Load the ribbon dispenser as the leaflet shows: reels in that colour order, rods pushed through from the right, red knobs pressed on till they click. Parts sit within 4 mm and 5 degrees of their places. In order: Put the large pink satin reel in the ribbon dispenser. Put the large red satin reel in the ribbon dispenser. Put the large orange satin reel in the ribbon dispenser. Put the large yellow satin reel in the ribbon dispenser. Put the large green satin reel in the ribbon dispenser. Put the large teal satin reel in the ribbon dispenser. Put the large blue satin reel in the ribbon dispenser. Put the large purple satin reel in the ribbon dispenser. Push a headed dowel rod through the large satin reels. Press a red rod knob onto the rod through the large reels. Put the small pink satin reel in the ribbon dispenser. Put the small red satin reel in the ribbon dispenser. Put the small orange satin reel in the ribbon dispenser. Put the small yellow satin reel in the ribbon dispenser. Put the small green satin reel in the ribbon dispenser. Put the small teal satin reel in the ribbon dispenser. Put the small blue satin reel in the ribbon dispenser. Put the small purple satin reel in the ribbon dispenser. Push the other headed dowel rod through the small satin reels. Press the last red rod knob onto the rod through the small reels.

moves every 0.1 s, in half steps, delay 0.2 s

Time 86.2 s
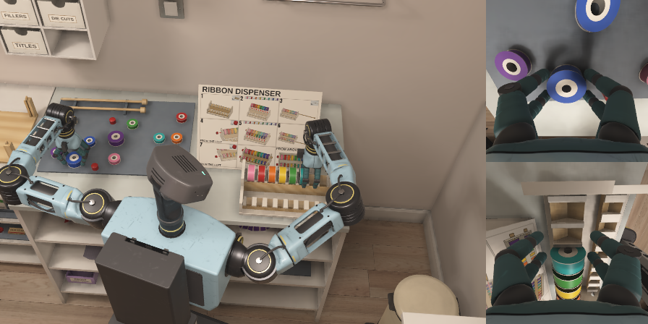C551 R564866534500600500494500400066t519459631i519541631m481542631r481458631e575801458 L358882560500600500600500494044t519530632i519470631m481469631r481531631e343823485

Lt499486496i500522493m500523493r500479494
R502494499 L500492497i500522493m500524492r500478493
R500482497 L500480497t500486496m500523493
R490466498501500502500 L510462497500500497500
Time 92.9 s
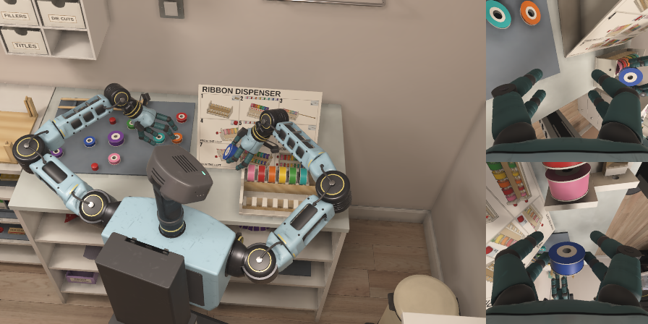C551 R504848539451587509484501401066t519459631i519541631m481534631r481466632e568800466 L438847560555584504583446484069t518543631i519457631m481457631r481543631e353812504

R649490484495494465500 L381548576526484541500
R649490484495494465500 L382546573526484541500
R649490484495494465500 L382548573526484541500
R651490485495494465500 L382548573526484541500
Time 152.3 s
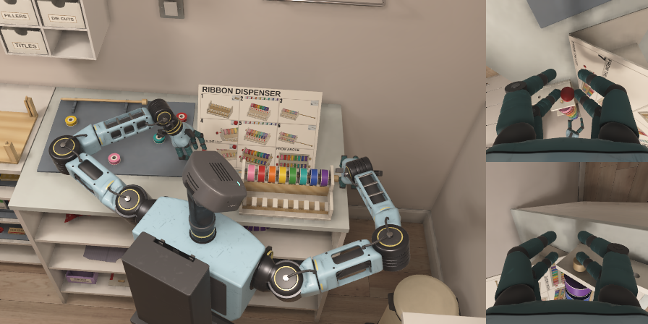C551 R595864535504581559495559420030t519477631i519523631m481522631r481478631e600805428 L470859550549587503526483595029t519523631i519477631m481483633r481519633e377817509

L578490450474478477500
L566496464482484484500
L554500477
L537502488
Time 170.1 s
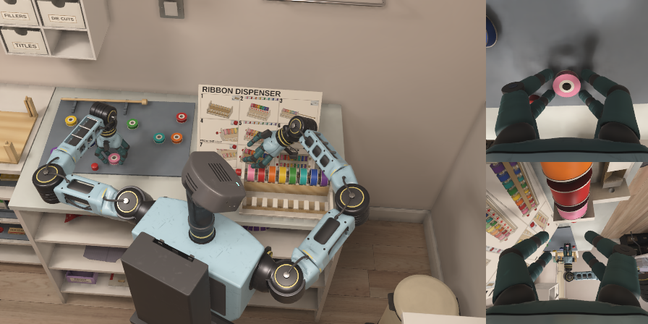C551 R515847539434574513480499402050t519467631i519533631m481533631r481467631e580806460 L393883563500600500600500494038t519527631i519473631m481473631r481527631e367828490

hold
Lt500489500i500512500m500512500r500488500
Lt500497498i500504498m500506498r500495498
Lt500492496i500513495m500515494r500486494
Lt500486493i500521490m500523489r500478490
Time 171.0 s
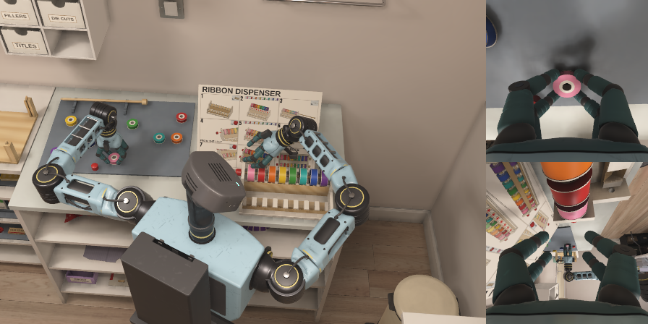C551 R515847539434574513480499402050t519467631i519533631m481533631r481467631e580806461 L393883563500600500600500494019t519517630i519482630m481482631r481518631e367828490

R393504502 L541432484499502483500
R374506504 L565428475497504471500
R363506503 L588430469494506461500e501506502
R357506505 L605432464493508454500e503508503
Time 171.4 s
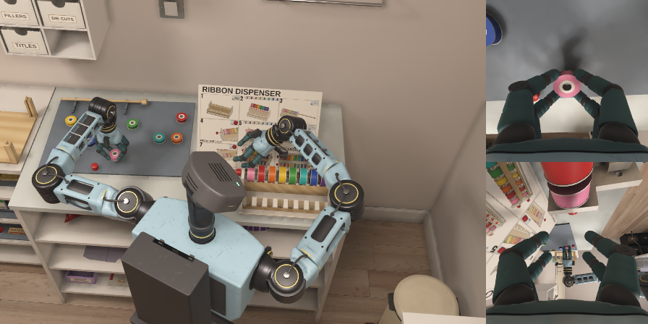C551 R505847539434574513480499402050t519467631i519533631m481533631r481467631e576805464 L395875562504600500600496494019t519517630i519482630m481482631r481518631e367828490

R359506504 L613436462492510449500e503510503
R363504503 L616436459493510447500
R380504502 L618438458491510445500
R406504502 L618438458491508445500
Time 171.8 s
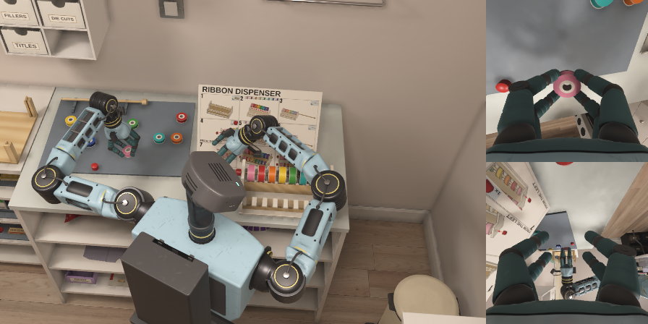C551 R483848541435575512480499402050t519467631i519533631m481533631r481467631e564804471 L410865557525597497596475491019t519517630i519482630m481482631r481518631e367829490

R438502499 L619438460491508445500
L619438460491508445500e504504507
L618442461494508448500e504506507
L615450463495506455500e506502513
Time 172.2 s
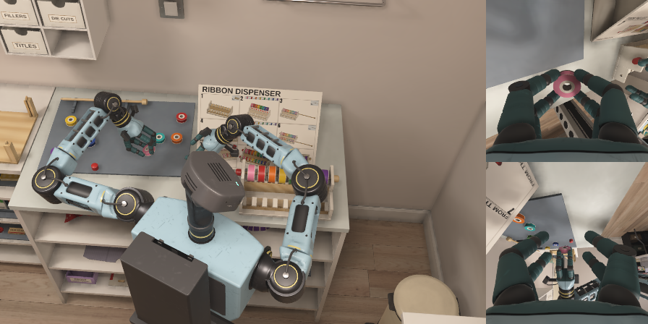C551 R467849541435575512480499402050t519467631i519533631m481533631r481467631e552804475 L429856551550586492585449488019t519517630i519482630m481482631r481518631e368829490

L607462467495506465500e505496516
L595474471497504477500
L579486477
R500500497 L560492482
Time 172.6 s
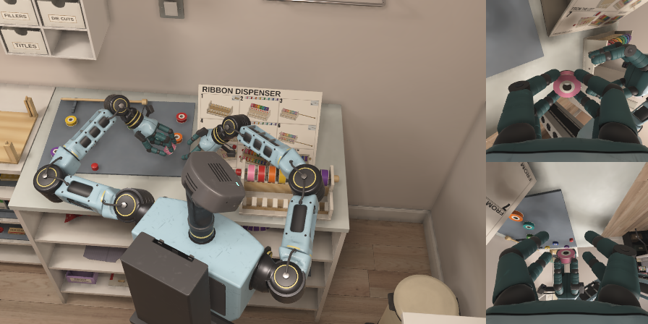C551 R465849541434574513480499402050t519467631i519533631m481533631r481467631e551804476 L447848546569571487570430487019t519517630i519482630m481482631r481518631e368829492

L541496487499500496500
hold
L512498496
hold
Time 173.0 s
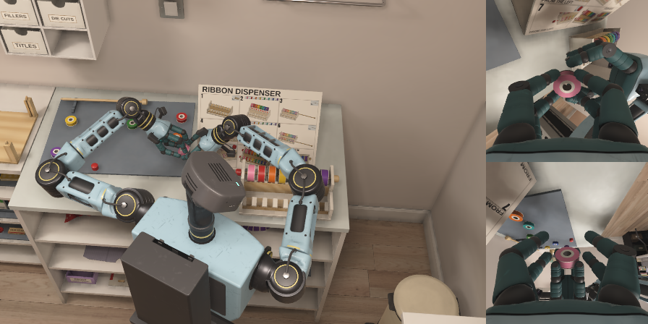C551 R465849542434574513480499402050t519467631i519533631m481533631r481467631e551804476 L458846543572568485566426487019t519517630i519482630m481482631r481518631e369827495

hold
hold
hold
Rm500489500r500510500
hold
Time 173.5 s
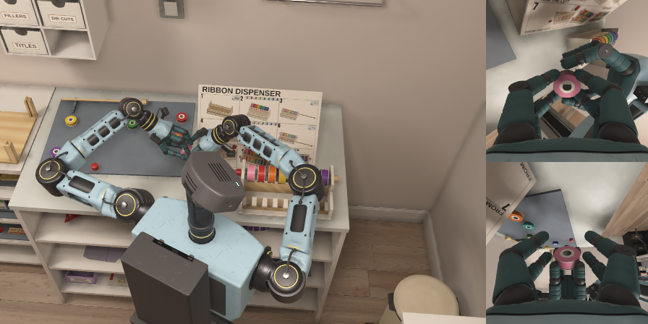C551 R465849542434574513480499402050t519467631i519533631m481533631r481467631e551804476 L459846543573567485566426487019t519517630i519482630m481482631r481518631e370827495

hold
Rm500493499r500506499
Rm500490498r500509498
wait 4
B499501496
B497503485
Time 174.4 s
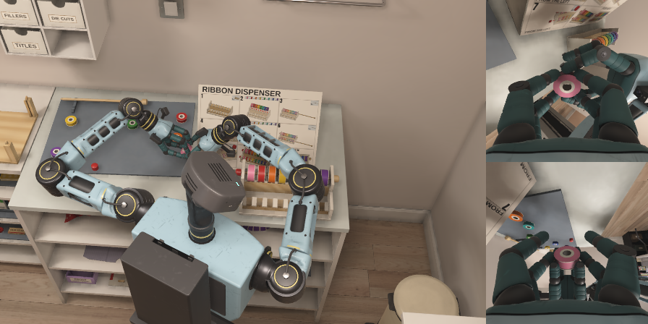C551 R465849542434574513480499402050t519467631i519533631m481527632r481473632e551804476 L459846543573567485566426487019t519517630i519482630m481482631r481518631e370827495

R500498497 B494507470
B491510455
B488513443
Lt499489496i501519492m501521491r501479490 B487515435
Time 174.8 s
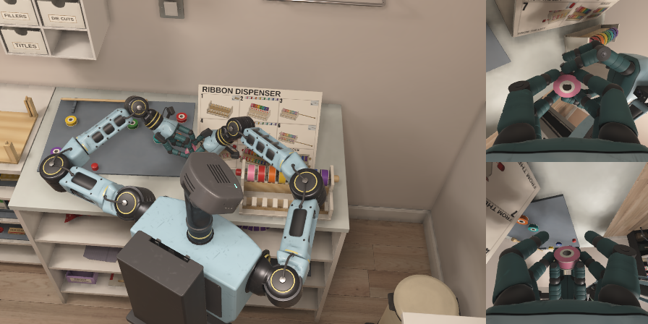C551 R470849541435574517474499403050t519467631i519533631m481527632r481473632e551804472 L464846543572567481565426483019t519517630i519482630m481482631r481518631e371827499

B486517430
B486517429
B487516432
B488514439
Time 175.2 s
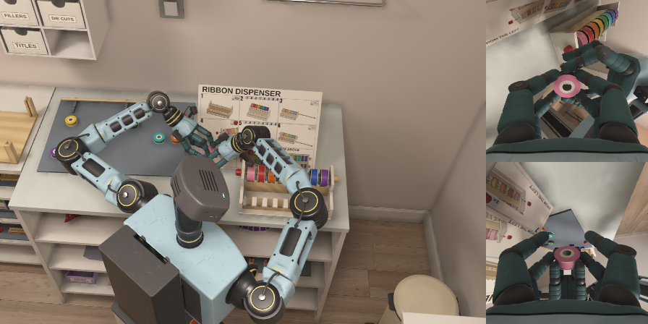C551 R484849539440574529456499410050t519467631i519533631m481527632r481473632e551804456 L479846541567567467560426470019t519518630i519482630m481482631r481518631e379827516

B490511450
B493508463
B496504479
hold
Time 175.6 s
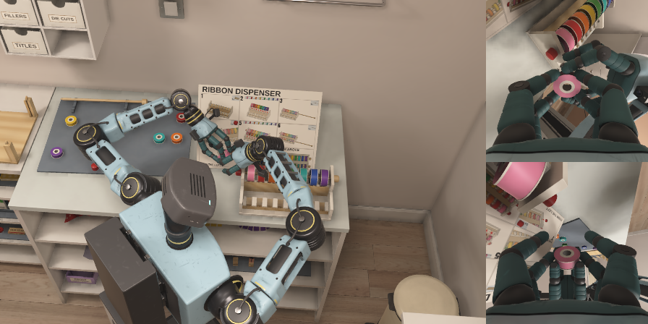C551 R496849534446574539441499419050t519467631i519533631m481527632r481473632e548804440 L491846538560567457554426461019t519518630i519482630m481482631r481518630e389827530

hold
hold
hold
hold
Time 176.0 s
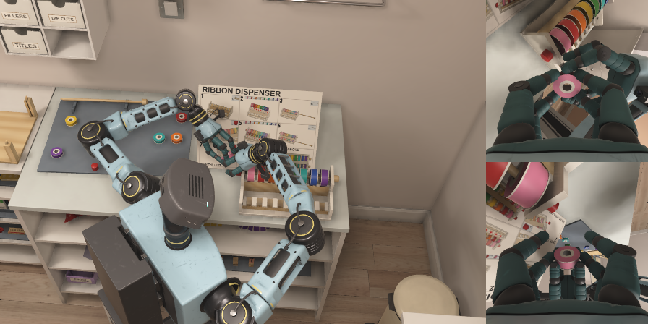C551 R498849533446574540440499420050t519467631i519533631m481527632r481473632e547804437 L494846537559567455553426460019t519518630i519482630m481482631r481518630e392827533

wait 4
Lt500493498i501512496m501513495r501487495
Lt500499499i500502499m500502499r500498499
Lt500502500i500498500m500498500r500502500
Lt500504500i500496500m500497500r500503500
Lt500507500i500493500m500493500r500506500
Lt500508500i500492500m500493500r500507500
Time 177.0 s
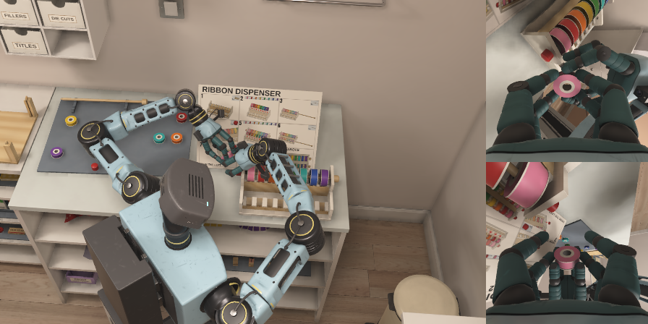C551 R498849533446574540440499420050t519467631i519533631m481527632r481473632e547804437 L493846537559567455553426460023t519520630i519480630m481479631r481520631e392827533

hold
Lt500502500i500497500m500498500r500503500
L497496500
L493490504
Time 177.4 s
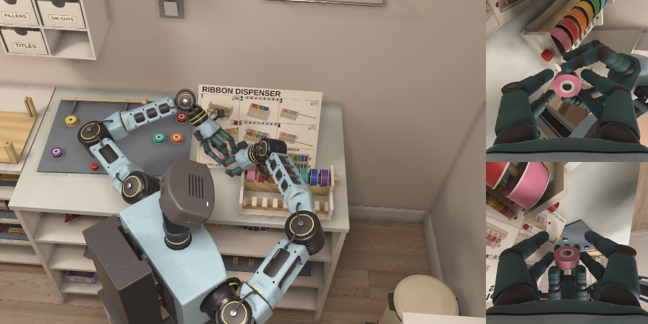C551 R498849533447574540440499420050t519467631i519533631m481527632r481473632e547804437 L493846537559567455553426460037t519527630i519473631m481473631r481526631e392827533

L480480511
R502500493500498497500 L465468523501498502500t500500501
R508500488500494490500 L448466535502496506500
R516502479499488480500 L430476547506492513500
R524504470497482471500 L415494557506488521500
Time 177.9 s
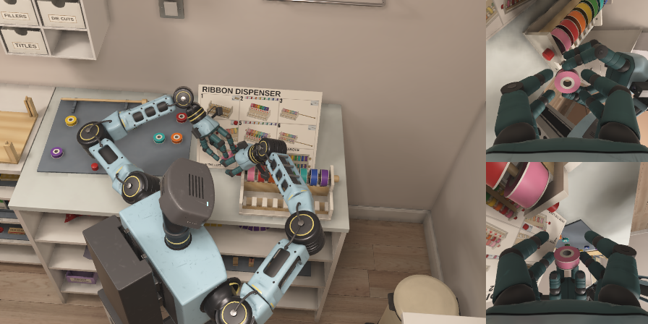C551 R498849533447574540440500420050t519467631i519533631m481527632r481473632e547804437 L491843539560567455553426460038t519527631i519473631m481473631r481527631e391827532

R531506462497476464500 L402512567510482528500e481518480
R536508458497474458500 L395528570512478534500e485518481
R537508457497472456500 L390536574515476537500
R539510456496472454500 L391540578514474540500
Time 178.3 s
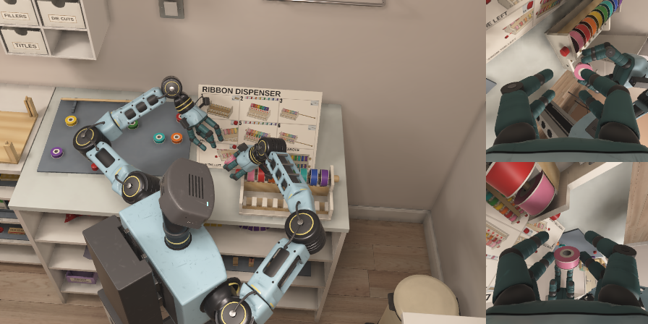C551 R501850530453581535447506416050t519467631i519533631m481527632r481473632e547801436 L479841548556573461562432461038t519527631i519473631m481473631r481527631e389829530

R537508454495472453500 L399540582514474540500
R537508454495472453500 L412542592514474540500
R537510454495470453500 L433540604516474541500
R537512454495472455500 L453538616516474541500
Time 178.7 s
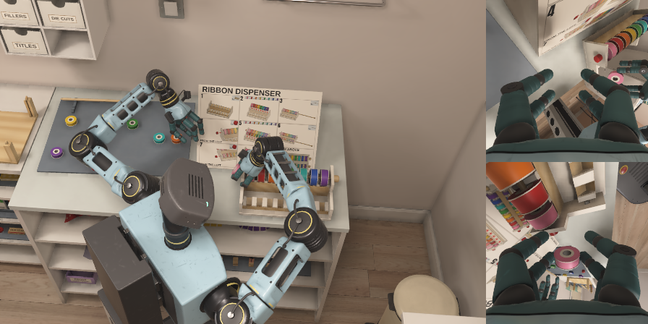C551 R508852523469591528463516409050t519467631i519533631m481527632r481473632e546795434 L462848560546585473578447466038t519527631i519473631m481473631r481527631e386831527

R537516457496472457500 L469536626516474541500
R534526459497476461500 L478538631517474540500
R524542470496480470500 L482538633517474540500
R518558480498486478500 L483538635517474540500
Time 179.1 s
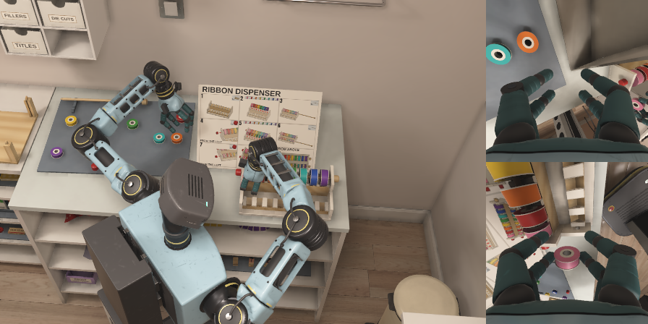C551 R514854516489597523482521404050t519467631i519533631m481527632r481473632e545790432 L453854578530594484591467475038t519527631i519473631m481473631r481527631e389826531

R509568492 L485536631518476537500
R506568501 L488536621517478533500
R501554504 L493536602513484525500e593466538
R500536503499500498500 L495532579511488517500
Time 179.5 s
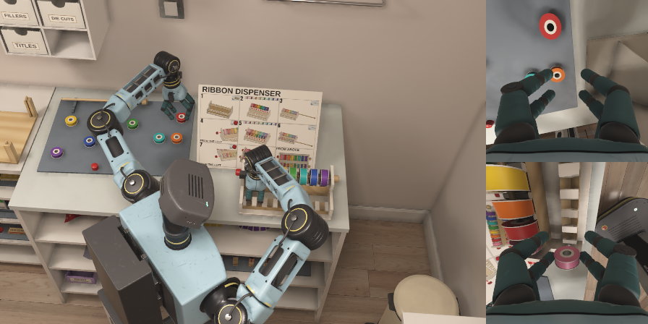C551 R518862513500598521493521403050t519467631i519533631m481527632r481473632e545789432 L450860599512599493598487486038t519527631i519473631m481473631r481527631e401818540

R498520501 L496524555509494511500
L497514534
L498508517
hold
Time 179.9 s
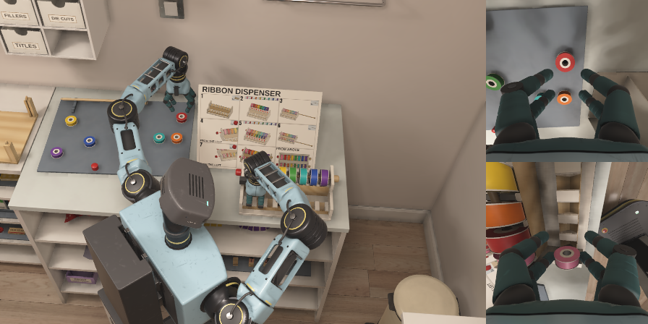C551 R518870514501598521494521402050t519467631i519533631m481527632r481473632e544793434 L449866613501600498600499493038t519527631i519473631m481473631r481527631e414814545

hold
hold
L500498497
hold
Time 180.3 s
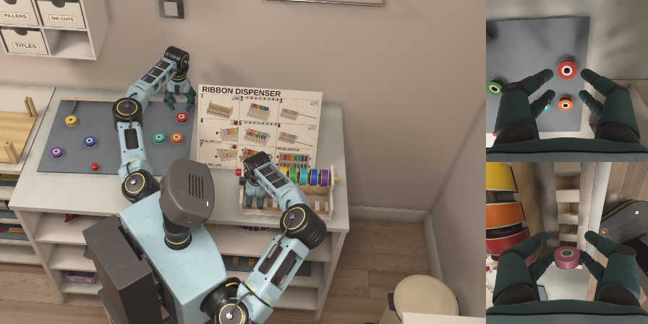C551 R518870514501598521494521402050t519467631i519533631m481527632r481473632e544793434 L449867616500600500600500494038t519527631i519473631m481473631r481527631e417814546

hold
R499506498 L500510497
R500516500 L499526496
R500528503 L499544496
R499534506 L498556494
R499530506 L498558494
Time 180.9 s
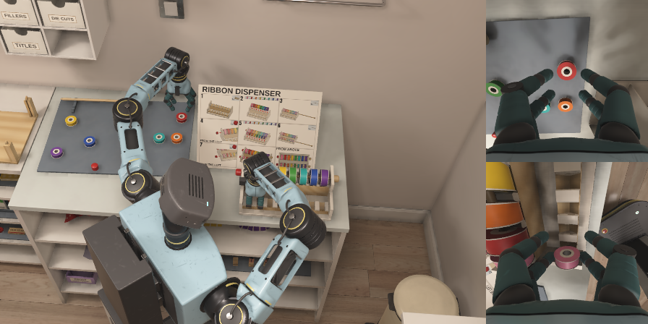C551 R518871514501598521494521402050t519467631i519533631m481527632r481473632e544793434 L449869616500600500600500494038t519527631i519473631m481473631r481527631e417814546

R500522503 L498554494
R500514500 L499544496
L499534496
R500502497 L499520496
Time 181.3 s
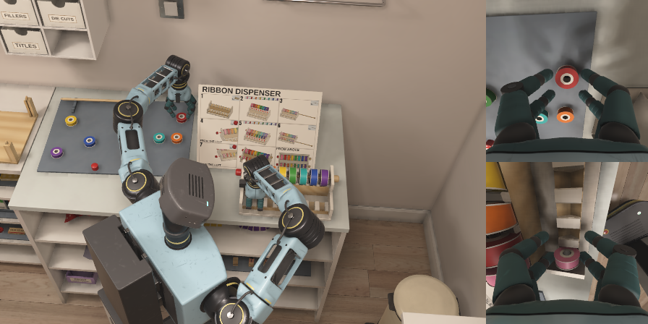C551 R518876515501598520494520402050t519467631i519533631m481527632r481473632e544796436 L449878616500600500600500494038t519527631i519473631m481473631r481527631e416816546

L500510497
hold
hold
hold
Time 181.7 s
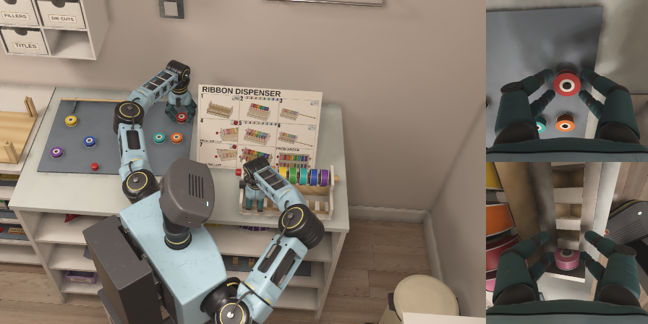C551 R518877515501598520494521402050t519467631i519533631m481527632r481473632e543797436 L449882615500600500600500494038t519527631i519473631m481473631r481527631e416817546

hold
Rm500510500r500488500
Rm500513500r500487500
Rm500514500r500486500
Rm500506499r500494499
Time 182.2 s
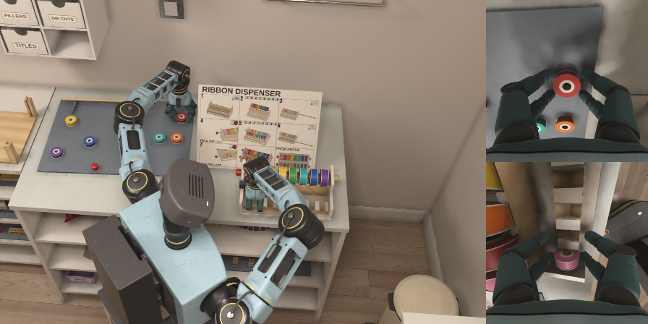C551 R518877515501598521494521402050t519467631i519533631m481529632r481470632e544796436 L449883616500600500600500494038t519527631i519473631m481473631r481527631e417818546

Rm500499499r500502499
Rm500496499
Rm500496500r500504500
Rr500503500
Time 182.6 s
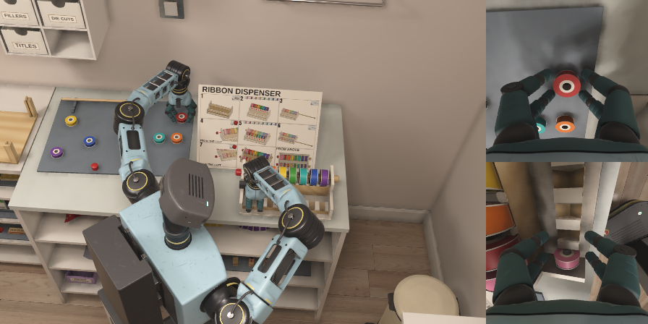C551 R518877515501598521494521402050t519467631i519533631m481538631r481462631e544796436 L449883616500600500600500494038t519527631i519473631m481473631r481527631e417818546

hold
Rm500499500
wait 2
Lt500487500i500511501m500512500r500489501
hold
Lt500489499i500511500m500512500r500488500
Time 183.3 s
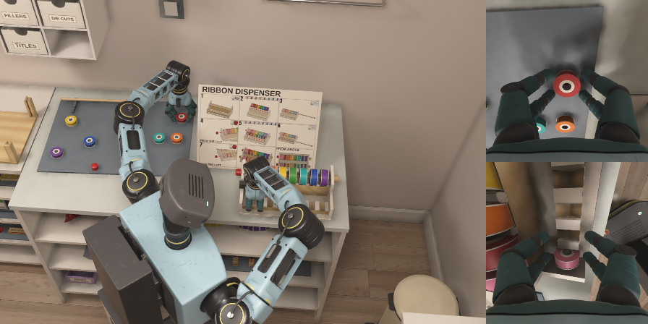C551 R518877515501598521494521402050t519467631i519533631m481534631r481466631e544796436 L449883616500600500600500494038t519527631i519473631m481473631r481527631e417818546

Lt500500499i500502500m500500499r500499500
Lt499493497i500509496m500510496r500491496
Lt499487495i500517493m500519492r500482493
Lt500483493i500523490m500525489r500476489
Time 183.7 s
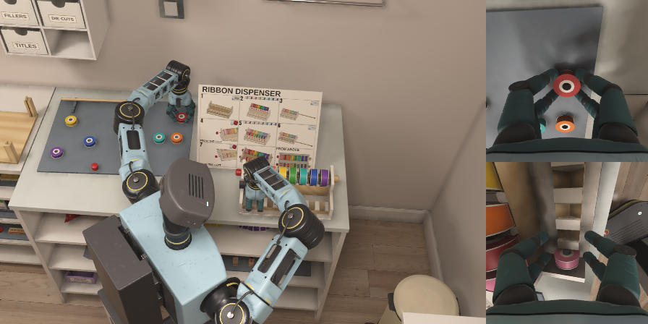C551 R518877515501598521494521402050t519467631i519533631m481534631r481466631e544796436 L449882616500600500600500494023t519519632i519480632m481479632r481520632e417817546

Lt500484494
R499492496 L499490496m500525490
R499478493 L499480496t499487495m500524490
R498458488501502502500 L499464486500502497500
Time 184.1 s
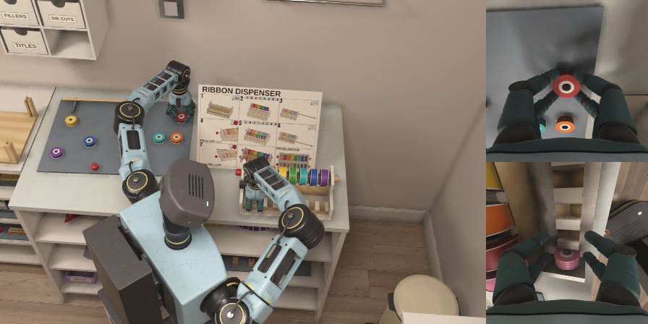C551 R518877515501598521494521402050t519467631i519533631m481534631r481466631e543797436 L449883616500600500600500494017t519515630i519482631m481480631r481518631e417818546

R499436486501502504500 L499448470499504493500
R494424487502506512500 L500438443496508485500
R487424493501512520500 L500438412492514478500
R477434503503518529500 L502444385489518470500
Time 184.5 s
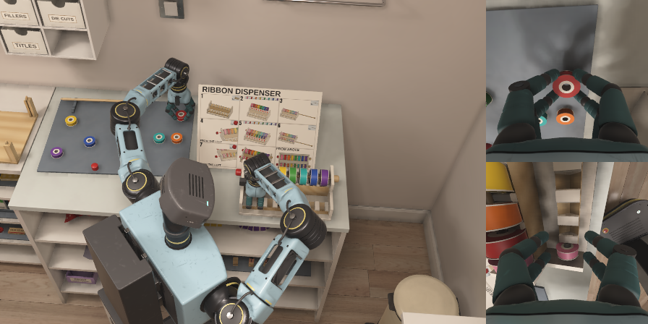C551 R518870514500598521493521402050t519467631i519533631m481534631r481466631e544794434 L449877613502600500600498492017t519515630i519482631m481480631r481518631e414817545

R466448515502522537500 L502450367486522467500
R458460524503524542500 L502454357484524464500
R453466528503526544500 L502456351485526463500e413552429
R450470530504526546500e503524510 L505458351484526461500e426556429
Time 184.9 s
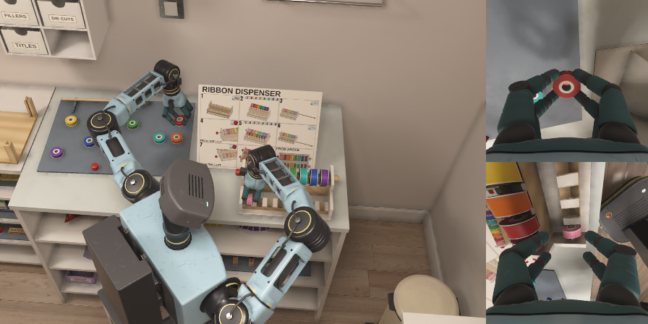C551 R514860515488597523481520404050t519467631i519533631m481534631r481466631e547792432 L449869597516599495597483484017t519515630i519482631m481480631r481518631e399820538

R448470532504526546500 L511458352484526461500e443556433
R448472532505526547500 L526456360481526461500
R448472532505528547500 L546454370482526463500
R450472530505528545500 L565452380482526463500
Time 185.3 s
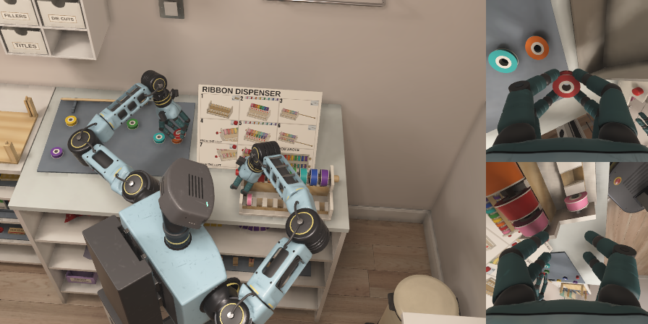C551 R506855520468591527463514408050t519467631i519533631m481534631r481466631e547796433 L451862574534593485589463473017t519515630i519482631m481480631r481518631e386829527

R453472528504526543500 L584448388484526461500e499520493
R458476524505522537500 L593448393483526460500
R467482519504518530500 L599448396483526460500
R476486512502512522500 L598452402484524464500
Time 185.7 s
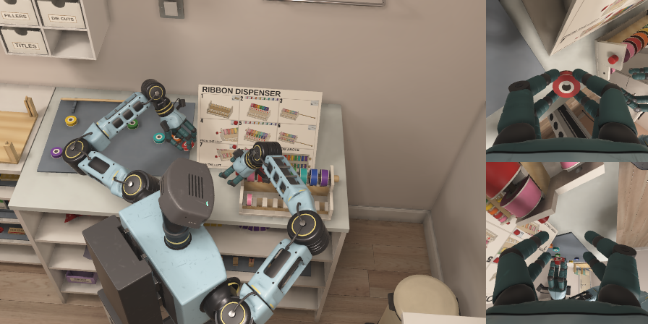C551 R497851526452581534448505415050t519467631i519533631m481534631r481466631e548799434 L461855556548583473576445465017t519515630i519482631m481480631r481518631e382833521

L596458409488522469500
L588468418490516475500e520494525
L580478430
L565488444
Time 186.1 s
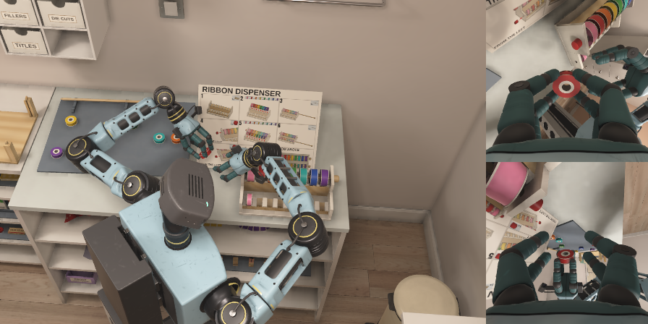C551 R494849528446575538442500418050t519467631i519533631m481534631r481466631e549802434 L477848541558572461560430461017t519515630i519482631m481480631r481518631e384833523

L548494458
L531498472497502497500
L517498483
hold
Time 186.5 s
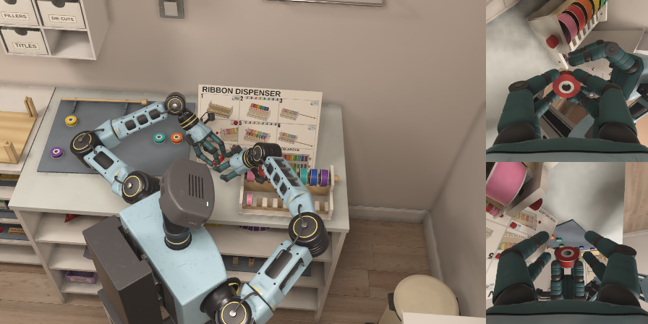C551 R493849528445574538442500418050t519467631i519533631m481534631r481466631e549802434 L487846533560568458555427461017t519515630i519482631m481480631r481518631e387832527

hold
hold
L500498497
hold
hold
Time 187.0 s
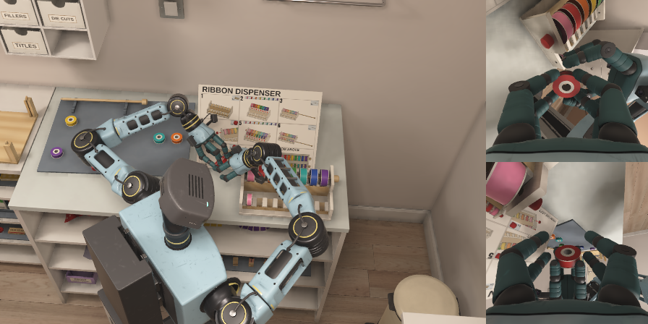C551 R493849528445574539442500418050t519467631i519533631m481534631r481466631e549802434 L488846532560567457554426461017t519515630i519482631m481480631r481518631e387831528

Rm500488500r500511500
hold
Rr500510500
Rm500491499
Rm500488498
Lt499488496i501522490m501525489r501477490
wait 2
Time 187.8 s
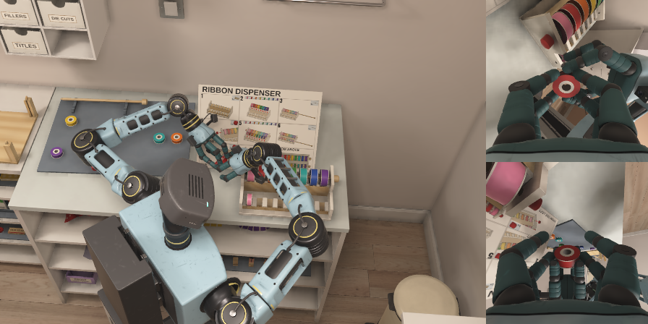C551 R493849528445574538442500418050t519467631i519533631m481527632r481473632e549802434 L489846532560567457554426461017t519515630i519482631m481480631r481518631e387831528

hold
Lt499494498i500511496m500513496r500488496
Lt500500499i500499500m500499500r500499500
Lt500502500i500498500m500498500r500502500
Rr500508499 Lt500503500i500497500m500497500r500503500
hold
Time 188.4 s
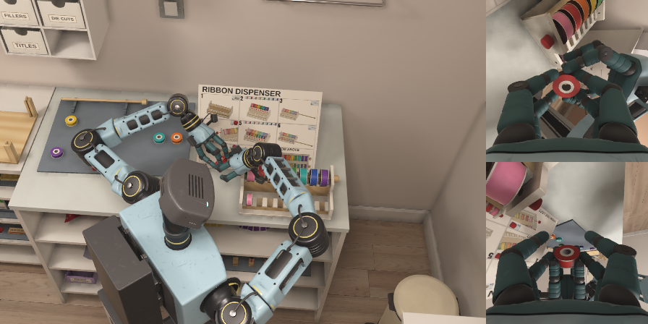C551 R493849528445574538442500418050t519467631i519533631m481527632r481472632e549802434 L489846532560567457554426461019t519517631i519481631m481479631r481519631e387831528

Lt500502500r500502500
Lt500502500
Lm500501500
hold
hold
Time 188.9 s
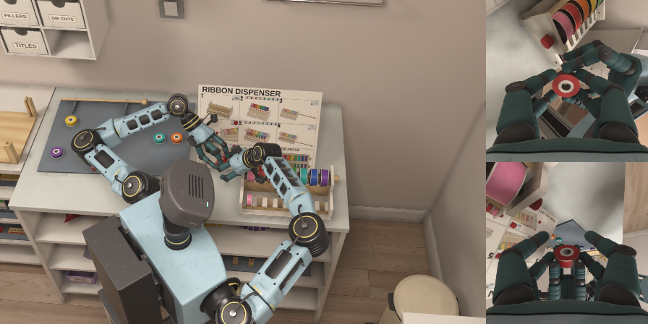C551 R493849528445574539442500418050t519467631i519533631m481527632r481473632e549802434 L489846532560567457554426461025t519519630i519478631m481477631r481522631e387831528

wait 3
Li500501499
hold
hold
Lt500508500i500493500m500494500r500507500
Li500491501
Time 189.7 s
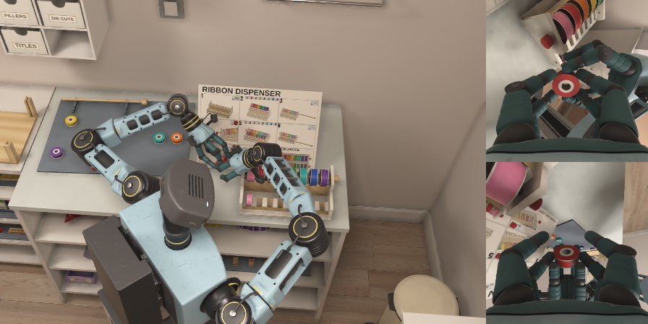C551 R493849528445574538442500418050t519467631i519533631m481526632r481473632e549802434 L488846532560567457554426461026t519520630i519478631m481477631r481522631e387831528

Li500491501m500494500r500507500
Lt499503501i500497501r500503500
hold
hold
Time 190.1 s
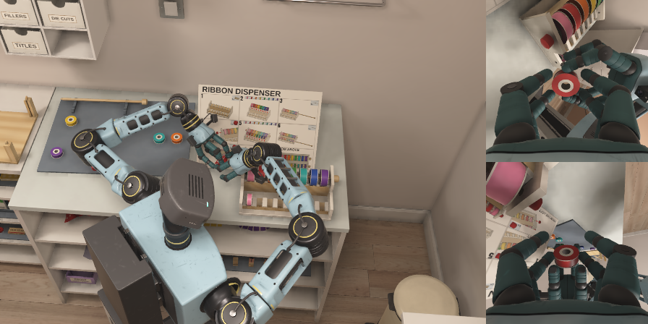C551 R493849528445574539442500418050t519467631i519533631m481526632r481472632e549802434 L488846532560567457554426461041t519528631i519471631m481472631r481528631e387831528

L496494501i500501500
L488486504
R502498496 L476476515501498502500
R506500495500498497500 L462468526503496503500
R515502490500494490500 L448472537503492510500
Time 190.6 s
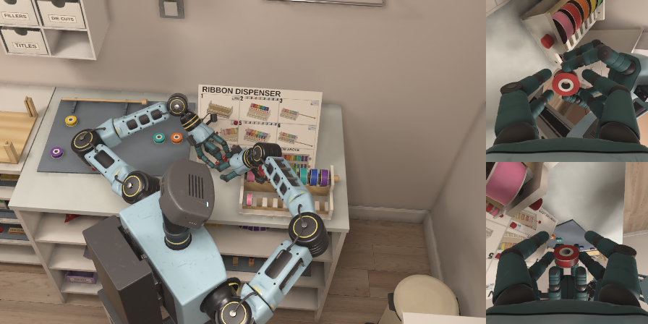C551 R493849528445574538442500418050t519467631i519533631m481526632r481472632e549802434 L488845532560567457554426461042t518529632i519470631m481471631r481529631e387831528

R529504482499488480500 L440490546507488518500
R541506474499484470500 L435512553510482528500e492504491
R553508470498478463500 L433532557513478535500e494504492
R560508466496476457500 L433546560514474543500e496500495
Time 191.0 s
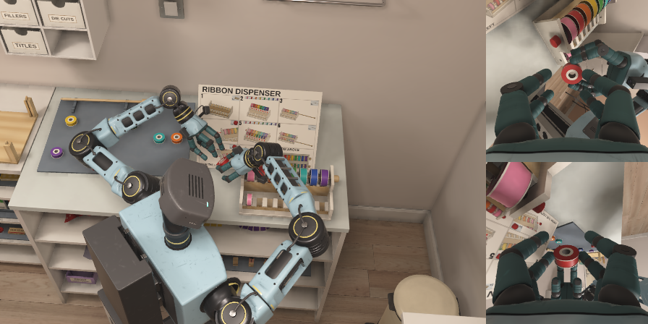C551 R496849527448577537444502417050t519467631i519533631m481526632r481472632e549802434 L481841537559570460559428462042t518529632i519470631m481471631r481529631e386832526

R563508464496474454500 L433552560515472544500
R565508463496472454500 L434556562515472544500
R565510463496472454500 L434558562517472546500
R565510463496472454500 L432558563517472546500
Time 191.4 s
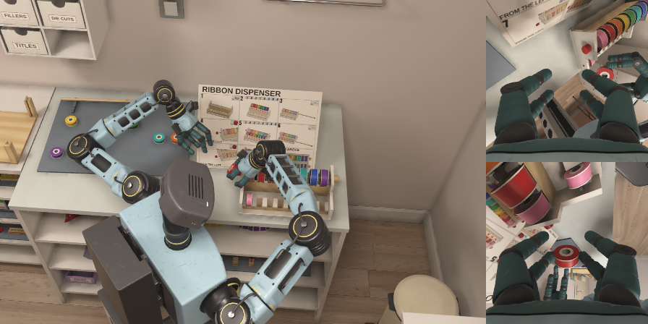C551 R504851522461587531456512411050t519467631i519533631m481526632r481472632e549797432 L471848547549583472576444466042t518529632i519470631m481471631r481529631e385832525

R565510463495474453500 L432558563517472546500
R563512464496474454500 L434558562518470544500e504492505
R562516465496474454500 L434558562518470544500
R553528470497478461500 L437556562517472543500
